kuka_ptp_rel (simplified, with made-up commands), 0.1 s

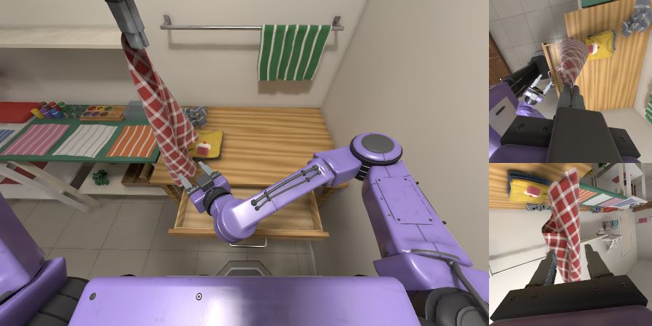R joints 88 14 78 131 -23 91 -112, 383 149 1132, 74 62 -26, -64 77 0, 54. L joints 146 18 46 50 18 -143 145, 537 224 1406, 0 -1 -100, 93 -38 0, 6. Torso joints 840. Base. Head 0 54. Camera 123 0 1545, 58 0 -81, 0 -100 0

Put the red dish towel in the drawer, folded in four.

R: PTP_REL {A1 0.74, A2 -2.95, A3 0.80, A4 -2.72, A5 0.57, A6 3.10, A7 -0.89}
L: PTP_REL {A1 0.04, A2 0.02, A3 0.01, A4 0.07, A5 -0.02, A6 0.03, A7 0.01}
L: GRIP(0.0)
